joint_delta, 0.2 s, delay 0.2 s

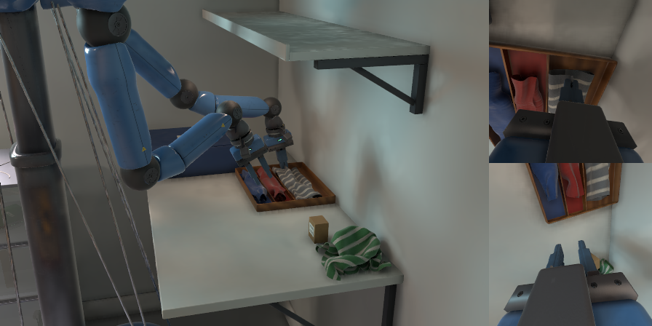R joints -28 3 109 -14 -90 -60, 499 -51 135, 43 -3 -90, 90 -7 44, 31. L joints 3 36 46 2 -70 82, 684 243 45, 22 -2 -97, 97 -8 23, 3. Torso joints 746. Base. Camera 32 -1389 709, 27 90 -35, 95 -30 -1

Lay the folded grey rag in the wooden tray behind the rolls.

L501484515514579494497
